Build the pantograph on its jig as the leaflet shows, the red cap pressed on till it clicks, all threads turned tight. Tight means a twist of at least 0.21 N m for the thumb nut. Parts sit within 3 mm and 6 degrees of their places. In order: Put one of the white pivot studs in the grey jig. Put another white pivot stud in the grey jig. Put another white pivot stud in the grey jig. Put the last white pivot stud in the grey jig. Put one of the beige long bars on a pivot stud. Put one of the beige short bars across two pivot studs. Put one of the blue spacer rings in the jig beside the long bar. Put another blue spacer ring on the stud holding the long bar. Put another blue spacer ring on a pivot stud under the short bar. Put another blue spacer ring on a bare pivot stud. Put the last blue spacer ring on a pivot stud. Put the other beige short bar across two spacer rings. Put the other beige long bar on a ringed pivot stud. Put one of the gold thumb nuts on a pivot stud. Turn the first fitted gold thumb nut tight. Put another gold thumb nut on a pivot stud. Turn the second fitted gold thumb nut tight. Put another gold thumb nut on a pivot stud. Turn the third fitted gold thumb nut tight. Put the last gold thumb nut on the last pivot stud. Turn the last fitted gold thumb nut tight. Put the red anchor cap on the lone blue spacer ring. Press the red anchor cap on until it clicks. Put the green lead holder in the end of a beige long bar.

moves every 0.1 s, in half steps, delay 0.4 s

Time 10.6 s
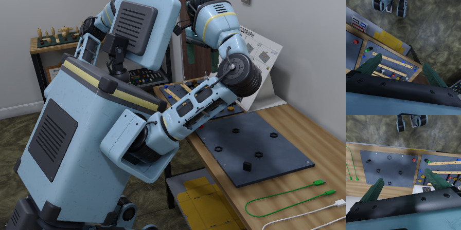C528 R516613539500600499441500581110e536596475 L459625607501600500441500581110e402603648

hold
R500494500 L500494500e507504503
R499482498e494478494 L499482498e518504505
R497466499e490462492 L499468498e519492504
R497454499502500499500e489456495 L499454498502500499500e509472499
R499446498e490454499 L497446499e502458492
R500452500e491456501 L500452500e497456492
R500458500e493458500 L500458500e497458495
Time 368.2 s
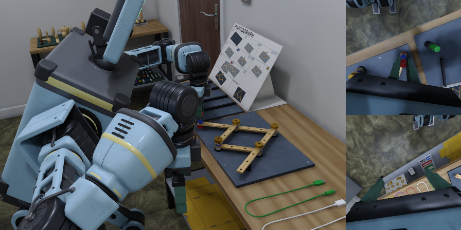C528 R493630401499600499502501600110e442608355 L512669557500600499529501596017e480627628

L500512500
L500510500
L500508500
L500508500
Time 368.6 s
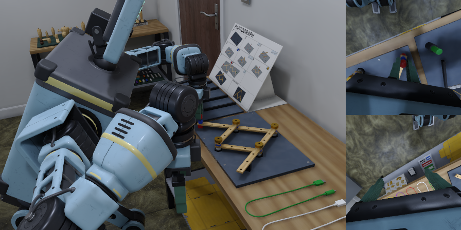C528 R493630401499600499502501600110e442608355 L511672558501600499529501596017e479628628

L500506500
hold
L500500500
hold
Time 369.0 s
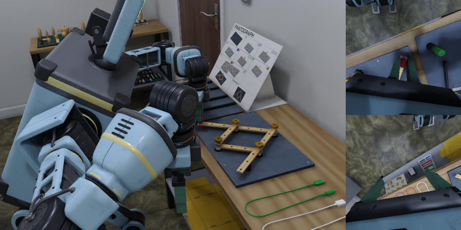C528 R493630401499600499502501600110e442608355 L511674558500600499529501596017e479629629

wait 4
L500500500500500500510
L500500500500500500509
hold
hold
L500498500
L503488501
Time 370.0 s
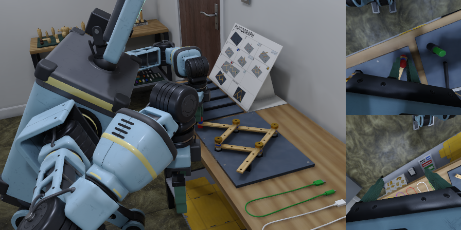C528 R493630401499600499502501600110e442608355 L511674558500600499529501596025e479629629

L504478499
L506478498
L504482499
hold
hold
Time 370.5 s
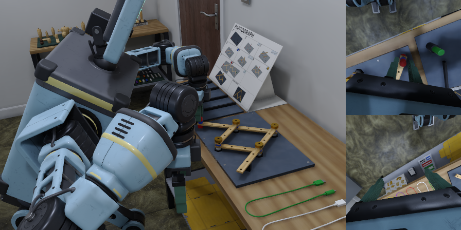C528 R493630401499600499502501600110e442608355 L511672558501600499529501596026e479628628

L500500500503500501474
hold
L500500500500500500500
hold
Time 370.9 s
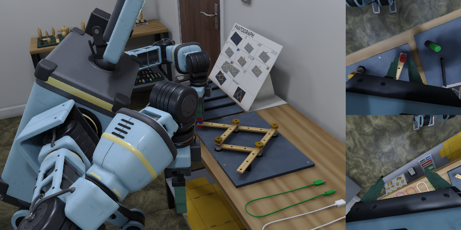C528 R493630401499600499502501600110e442608355 L512669558501600499529501596026e480627628

hold
L500504500
L500508500
L500510500
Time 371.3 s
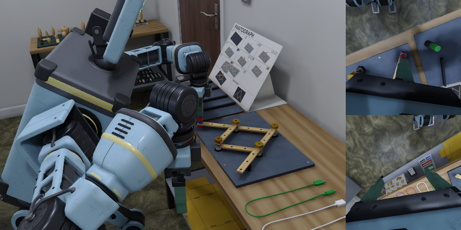C528 R494630401499600499502501600110e442608355 L512669558500600500529500596000e480627628

L500510500
L500508500
L500512500
L500514500
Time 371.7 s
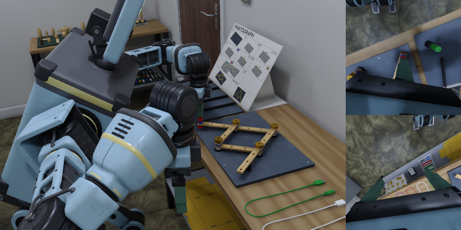C528 R493630401499600499502501600110e442608355 L512670558500600499529500596000e480628628

L500518500
L500522500
L500526500
hold
hold
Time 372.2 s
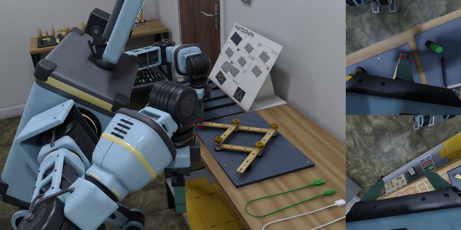C528 R493630401499600500502500600110e442608355 L512671558501600499529500596000e480628628

L500490500
L498458504500496500510
L495442515500486500508
L490450528500476500504
L488470537500470500500
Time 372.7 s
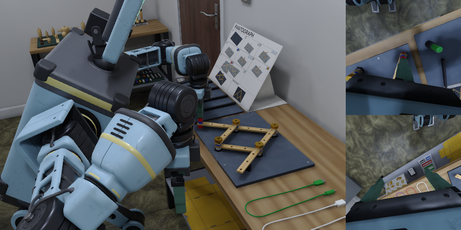C528 R493630401499600500502500600110e442608355 L512671558501600500529500596000e480628628

L486486538500468500509
L486494538500466500500
L486498538500466500505
L486500538500468500500
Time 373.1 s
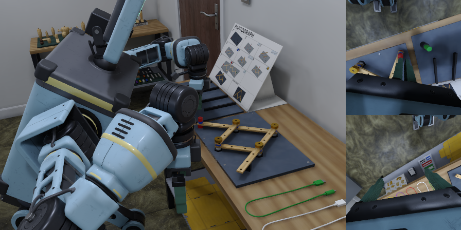C528 R493630401499600500502500600110e442608355 L511662561501600500519500598007e478624630

L487502535500470500504
L489506531500474500500
L490508528501478502500
L492508520501484502500
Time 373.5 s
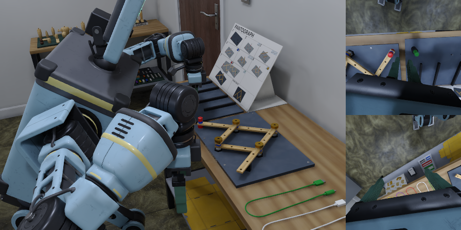C528 R493630401499600500502500600110e442608355 L508660569501600499494501600021e470622635

L496510512500490500500
hold
hold
hold
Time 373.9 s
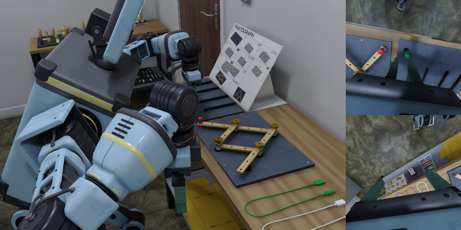C528 R493630401499600500502500600110e442608355 L506661576500600500474501597025e462622639

hold
hold
hold
hold
L498520501
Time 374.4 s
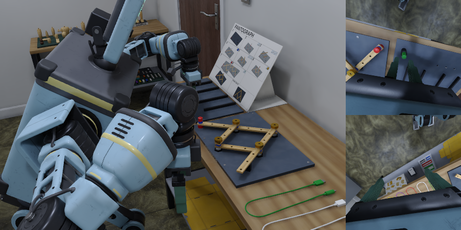C528 R493630401499600499502501600110e442608355 L505662578500600500470501595025e460622640

L495538503
L495546503
L498542501
L500534500
L498522501
L500510500
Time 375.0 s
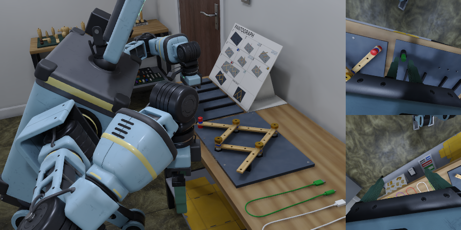C528 R494630401499600499502501600110e442608355 L505667578500600500470501595025e459623640

hold
hold
L500500500500500500475
hold
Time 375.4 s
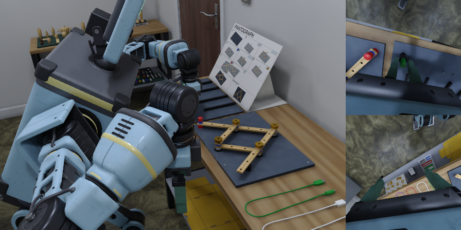C528 R494630401499600499502501600110e442608355 L505674578500600500470501595025e458624641

hold
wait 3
L500496500e499490503
L500474500
L501450497
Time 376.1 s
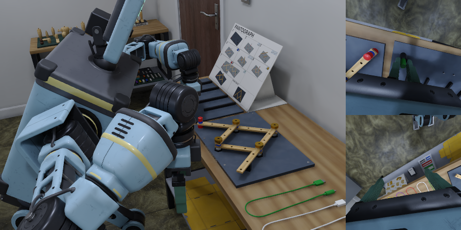C528 R493630401499600499502501600110e442608355 L505674578501600499470501595014e458624641

L505434485
L511430466
L521450438
L532476414
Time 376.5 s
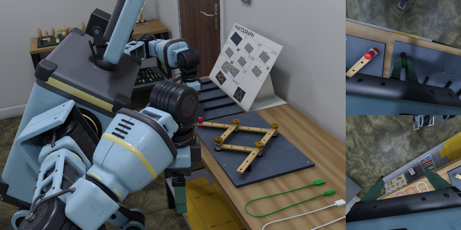C528 R494630401499600499502501600110e442609355 L505672578501600500470501595012e458623641

L536492402
L536500398e595500426
L535502396e583482426
L536500398e575480422
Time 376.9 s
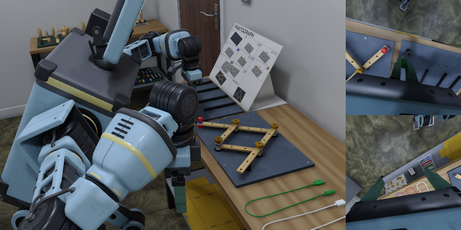C528 R493630401499600499502501600110e442608355 L507658571500600500470501595012e468621636

L537500399e569490416
L536500398e563496411
L536500398e556498406
L536500398e547496404
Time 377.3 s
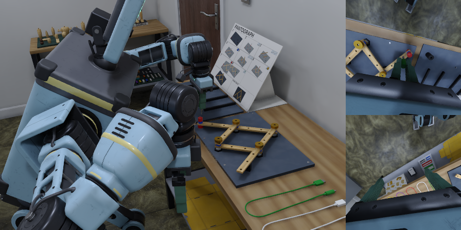C528 R494630401499600499502501600110e442608355 L514657549500600500470500595012e489620620

L536502398e538496408
L537502399e532494403
L537500399
L536500398
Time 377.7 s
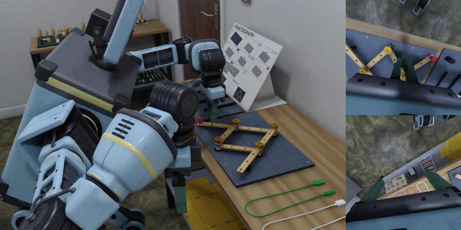C528 R494630401499600499502501600110e442608355 L522657526500600500470500595012e504619600

L534500399
L536500402
L533504411
L527510428
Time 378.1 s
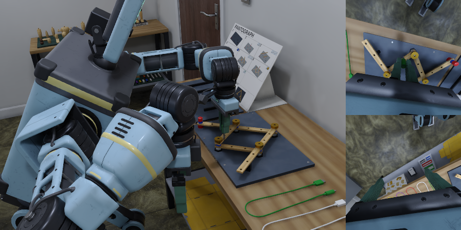C528 R494630401499600499502501600110e442608355 L530657504499600500470500595012e511617578

L518516455
L511520476
L504514492
L501504497499500498500e501494502
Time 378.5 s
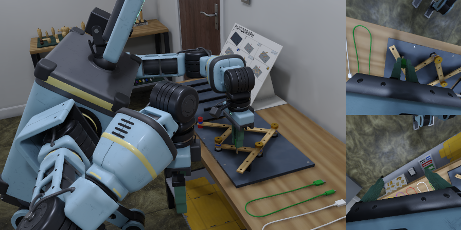C528 R493630401499600499502501600110e442608355 L537658483499600500470500595012e512616555

hold
hold
hold
hold
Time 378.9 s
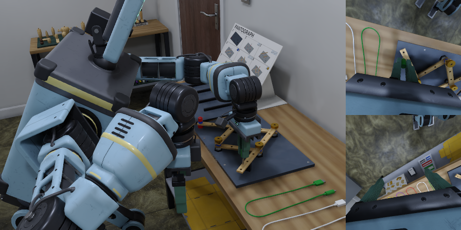C528 R494630401499600499502501600110e442608355 L539661476500600500470500595012e511618548

hold
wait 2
L500502500
L496506498
L493508497
